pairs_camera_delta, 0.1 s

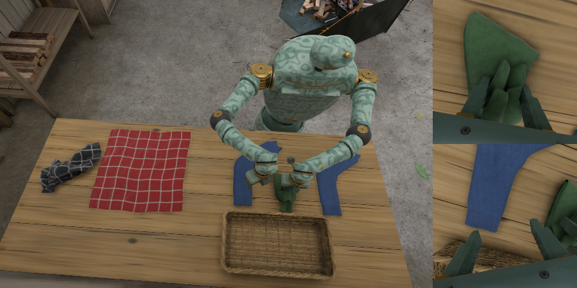R 170 161 1042, -2 48 88, 90 -38 23, 70. L 330 204 1129, -1 47 88, 100 7 -2, 43. Base. Camera 1900, 1 -48 -88

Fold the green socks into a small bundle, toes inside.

L: position x=+0 y=-1 z=+0 grip=-3 | base forward=+0 left=+0 turn_left=+0.0
